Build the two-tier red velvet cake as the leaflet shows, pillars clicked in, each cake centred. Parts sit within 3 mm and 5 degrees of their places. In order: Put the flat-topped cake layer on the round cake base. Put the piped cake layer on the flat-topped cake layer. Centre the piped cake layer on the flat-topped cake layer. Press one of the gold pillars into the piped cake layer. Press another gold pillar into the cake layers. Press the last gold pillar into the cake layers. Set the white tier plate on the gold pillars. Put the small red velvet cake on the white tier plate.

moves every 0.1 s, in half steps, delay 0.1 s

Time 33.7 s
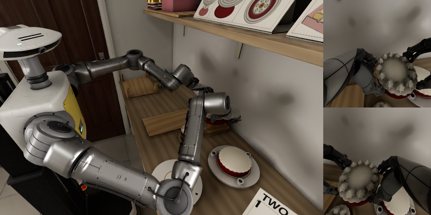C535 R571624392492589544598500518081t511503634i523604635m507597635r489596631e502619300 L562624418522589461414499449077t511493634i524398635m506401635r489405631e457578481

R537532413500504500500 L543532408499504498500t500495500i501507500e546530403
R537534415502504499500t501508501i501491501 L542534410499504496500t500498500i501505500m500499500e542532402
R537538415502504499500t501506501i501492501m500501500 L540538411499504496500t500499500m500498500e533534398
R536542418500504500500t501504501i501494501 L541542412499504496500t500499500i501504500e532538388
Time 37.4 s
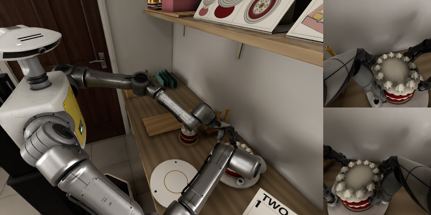C535 R587655355493589546599502511095t510497634i524611635m507604636r489602632e490628283 L579655384519590460411498455104t509510633i525387635m506388635r489387631e468592437

R499478482i501501500r500509500 L486478518
R499464488 L489462511
R498448494i501503499 L491448506
R497436497 L493438506e503458503
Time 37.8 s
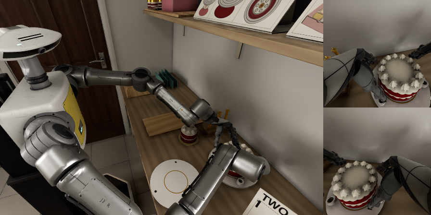C535 R587650352493589546599502511104t509490633i525612635m507613636r489613632e491624281 L577649387519590460411499455104t509510633i525388635m506388635r489387631e468587443

R497432497 L495434505e502456501
R497436497 L495436503
R498446499 L494446502
R498466501 L495466503
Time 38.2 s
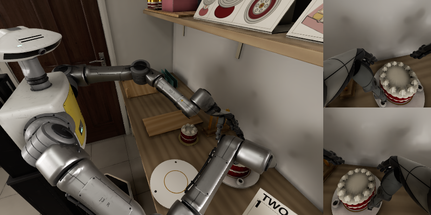C535 R587637351493589546599502511104t509490633i525613635m507613636r489613632e493619280 L577637388519590460411498455104t509510633i525388635m506388635r489387631e468578445

hold
hold
hold
hold
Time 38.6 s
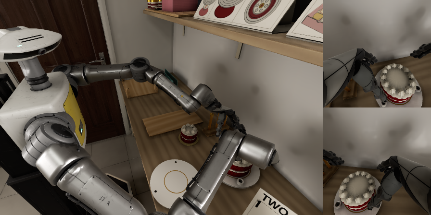C535 R588634351493589546599502511104t509490633i525613635m507613636r489613632e493618280 L577634388519590460411498455104t509510633i525388635m506388635r489387631e468577445

hold
R495496503 L493498504
hold
L495498503
hold
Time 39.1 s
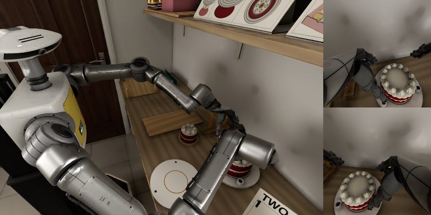C535 R587634351493589546599502511104t509490633i525613635m507613636r489613632e493618280 L576634388519590460411498455104t509510633i525388635m506388635r489387631e468577446

hold
Ri499500500
Ri498500500m499489500r500495500
Ri495500500m498461490r498472497
Ri493499500m499441465r499438475
Ri494499500m501449449r500438448
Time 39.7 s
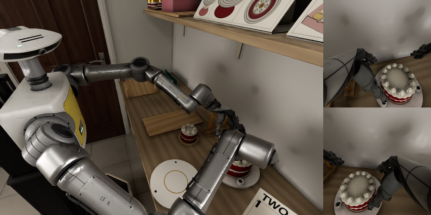C535 R587634351493589546599502511093t509490633i522613635m505586631r487595631e493618280 L576634388519590460411498455104t509510633i525388635m506388635r489387631e468577446

Rm502474457r503463444
Ri498500500m501493478
hold
Rm500500498r500500497
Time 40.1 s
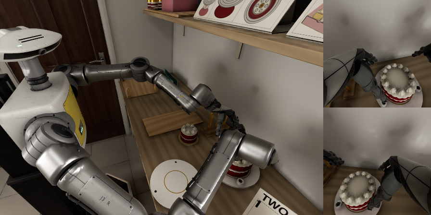C535 R587634351493589546599502511074t509490633i517612634m507547582r490544573e493618280 L576634388519590460411498455104t509510633i525388635m506388635r489387631e468577446

R494496510t501506501i500497501 L488496507
R487490530504500501500t502509501i500494501 L469494523
R480484555506502500500t502512501i500491501 L449492541
R472478574508504500500t502511500i500490500 L434490553
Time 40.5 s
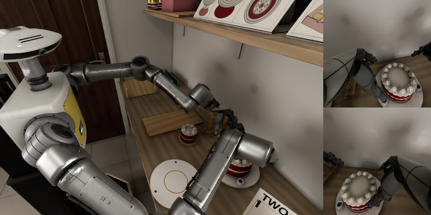C535 R586634355493588548599502511064t510497634i516607636m507547581r489543571e494619282 L573634391519590460411499454104t509510633i525388635m506388635r489387631e467575455

R467478585510504499500t502511500i500490500 L423488560500498500500e470476595
R467478592513504501500t502510500i500490500 L416488564e462472597
R466478596513504501500t502511500i500490500 L412488567
R464480599515504500500t502511500i500489500 L411490569499500502500
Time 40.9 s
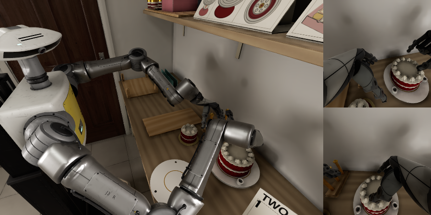C535 R580629374494584554600502508044t512510634i516594636m507547581r489543571e496623291 L557632404521590461412500453104t509510633i525388635m506388635r489387631e459570477

R465482601515504500500t501503500i500490500 L411490570499498502500
R465486601515504500500t500502500i500496500 L411490570e445482579
R466492598514504498500t500501500i500497500 L410488568e438476577
R468502596512504499500t500501500 L410488568501500504500
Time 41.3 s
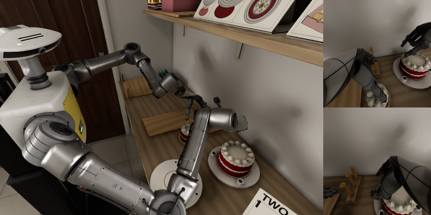C535 R574626395496578563600501505033t513517634i516584636m507547581r489543571e498629303 L539630419521589460412499452104t509510633i525388635m506388635r489387631e447567495

R472510588513504501500t500502500 L412488567
R480520574510502499500i500496500m500500499 L418488566499498502500
R487526553506502498500t500499500i500499500 L425490560e434488553
R492528533504502499500t500501500 L434492549501500502500
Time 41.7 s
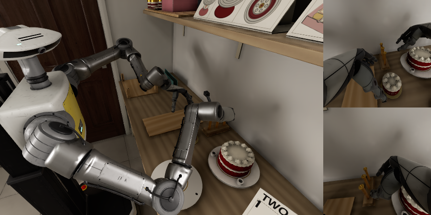C535 R570629413498573568600500503029t513519634i517581636m507547580r489543571e497635315 L522627433521589460413499450104t509510633i525388635m506388635r489387631e432565510

R495520518 L451494534
R498510507m500500501 L476496517
L493498504
R499500498
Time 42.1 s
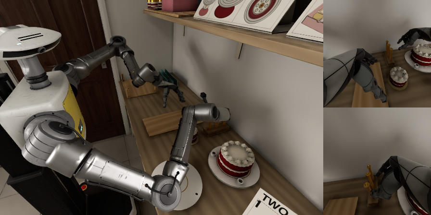C535 R569633417498572569600500502029t513519634i516582636m507547580r489543571e496637317 L514627439521590461413498451104t509510633i525388635m506388635r489387631e425564514

hold
hold
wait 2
R499498498
L501498498
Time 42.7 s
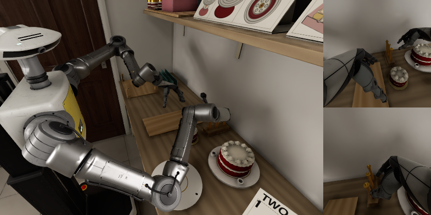C535 R569633417498572569600500502029t513519634i516582636m507547581r489543571e496637317 L514627439520590461413498451104t509510633i525388635m506388635r489387631e425564514

R499498498
hold
hold
R498498499
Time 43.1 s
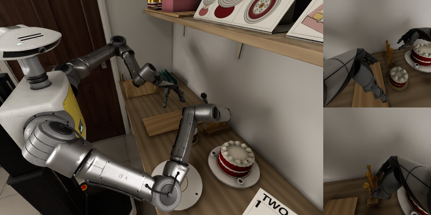C535 R569633416498572569600500502029t513519634i516582636m507547581r489543571e496637317 L515627439520590461413498451104t509510633i525388635m506388635r489387631e426564514

Rt500498500i500503500m500500502
Rt498490502i501512502m499501516r500498510
Rt497481501i504521501m498520541r499504534
Rt497480500i506521500m499546550r497538557
Rt497481498i506517498m499557537r496566549
Rt498489498i505510498m501542514r497562525
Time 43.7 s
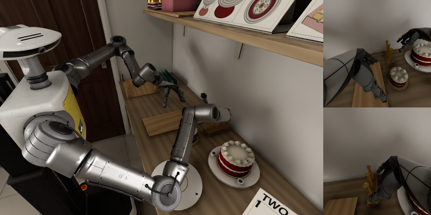C535 R569633416498572569600500502075t510500635i521605637m505576630r486560621e496637316 L515627439520590461413498451104t509510633i525388635m506388635r489387631e426564514

Rt499493498m501518501r503537502
Rm501512499r503514498
hold
Rt500499500
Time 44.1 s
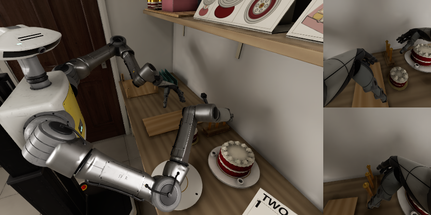C535 R569633416498572569600500502104t509490633i525612635m506609635r488612632e496637316 L515627439520590461413498451104t509510633i525388635m506388635r489387631e426564514

R499498498 L499498498
R506492484496496499500 L515496486500496500500
R517484462489492499500 L535492470502492499500
R528478443483486498500e525448460 L555490450502490501500e568492444
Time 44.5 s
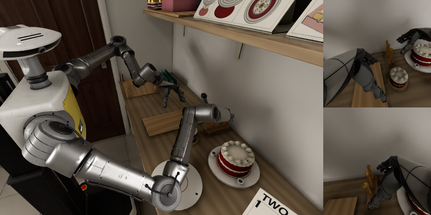C535 R570632414497574567600500504104t509490633i525612635m506613635r488614632e497634314 L517626437521590461414498449104t509510633i525388635m506388635r489387631e430564511

R535476430481482497500e527436455 L570488438502488501500e580490429
R540474419479482497500 L578486429502488499500e585494415
R541476412479480497500 L579486425502486499500
R540478411481480497500 L579490425504486499500
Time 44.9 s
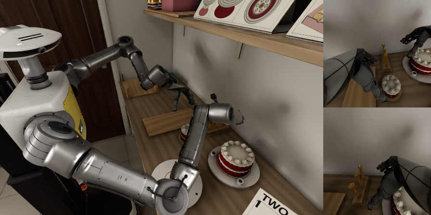C535 R578628398491583555599500516104t509490633i525612635m506613635r488614632e502621304 L532624424523590464418498442104t509510633i525388635m506388635r489387631e447562494

R538480411484480496500 L579492423504486499500e575508393
R538486409487480497500 L578496421502486499500e569512386
R537490407489480497500 L578498419501486498500e560512383
R535498408491482496500 L575506418501486498500
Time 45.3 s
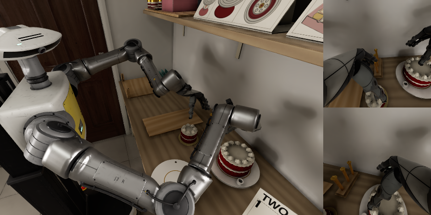C535 R586626378485588544595501531104t509490633i525612635m506613635r488614632e503611296 L550624407525591468425498434104t509510633i525388635m506388635r489387631e460563471

R531502409493482496500 L573508418503486497500
R528510418493484498500 L568516422504488499500
R523516430493486498500 L563522425501488498500e527542362
R516520452495488497500 L547526444501490498500
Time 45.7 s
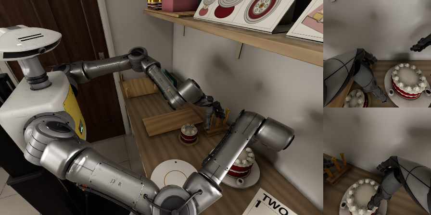C535 R592627361482591538591501542104t509490633i525612635m506613635r488614632e503607293 L563626392527592472430499428104t509510633i525388635m506388635r489387631e467568450

R507520473497492497500 L528526466501492498500
R501520489 L512526484
R498518499498498499500 L503524495501496496500
R496512501 L499514502
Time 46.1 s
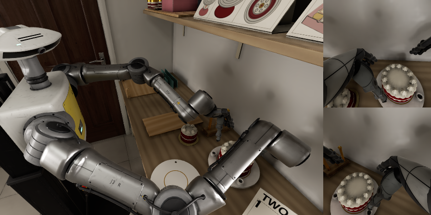C535 R595633353481592535588500548104t509490633i525612635m506613635r488614632e503608292 L571632383529592474434499425104t509510633i525388635m506388635r489387631e469576432

hold
L496498501
hold
hold
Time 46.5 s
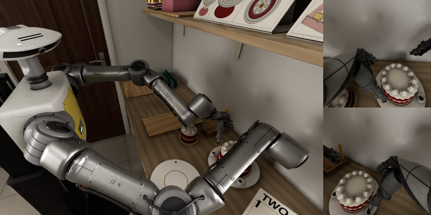C535 R595634353481592534588500548104t509490633i525612635m506613635r488614632e503608292 L572634383530592475435500424104t509510633i525388635m506388635r489387631e469576432

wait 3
R497496503 L493498504
R495496503
hold
hold
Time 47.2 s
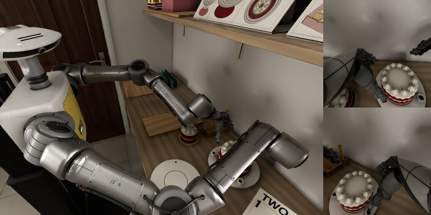C535 R595634354481592534588500548104t509490633i525612635m506613635r488614632e503608292 L571634383530592475435500424104t509510633i525388635m506388635r489387631e469576433

hold
R491502498500508500500 L499502504500508500500
R486508495500516500500 L502506508500514500500
R480516493500524500500 L505510511500520500500
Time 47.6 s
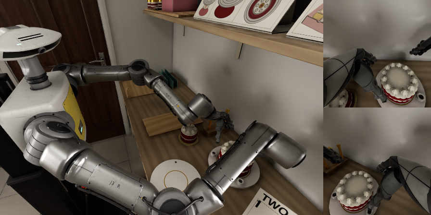C535 R594635353483592535590501543104t509490633i525612635m506613635r488614632e501610290 L572635384529592473431500427104t509510633i525388635m506388635r489387631e469577434

R477522492500530500500 L509512510500524500500
R477534492500530500500 L509518512498528501500
R480544493502526499500 L509524512498528501500
R485558498502516499500 L509538512500522500500
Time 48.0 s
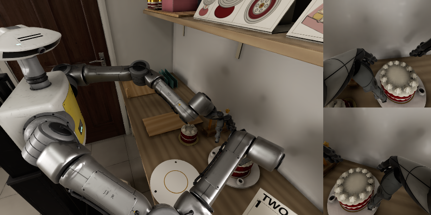C535 R590642352491592538597500523104t509490633i525612635m506613635r488614632e495617283 L574639385522592468419500442104t509510633i525388635m506388635r489387631e469580439

R492566500 L507550511500514500500e498538492
R496558501 L502556506e498542486
R496540501 L497552503499502498500e500540485
R496520501 L494542502
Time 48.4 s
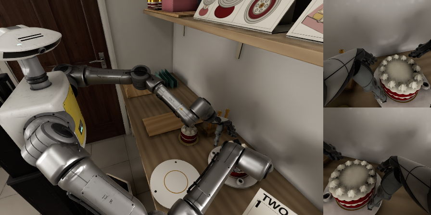C535 R590654352491592539598500521104t509490633i525612635m506613635r488614632e492623283 L576651386520592467415499448104t509510633i525388635m506388635r489387631e469587438

R496504501 L494530502
L496514501
L496504501
hold
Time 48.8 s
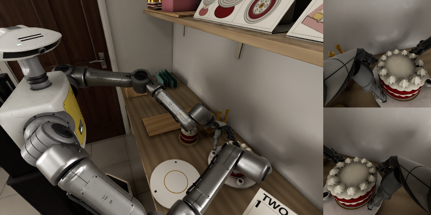C535 R590655351491592539598500521104t509490633i525612635m506613635r488614632e492624283 L576655386520592467415500448104t509510633i525388635m506388635r489387631e468591438

hold
R495496514498500499500t501504501i500499500m500498500r500498500 L502498493t501496501i500505501m500501500r500502500
R492496525498502499500t501508501i500495500m500495500r500494500 L508498483498498499500t501493501i500508501m500505500r500506500
R491498527t502510501i500492500m500491500r500491500 L509498479t502490501i500511501m500508500r500509500
R492498523t502510500i500491500m501490500r500490500 L507496481t502490500i500503500m500510500r500510500
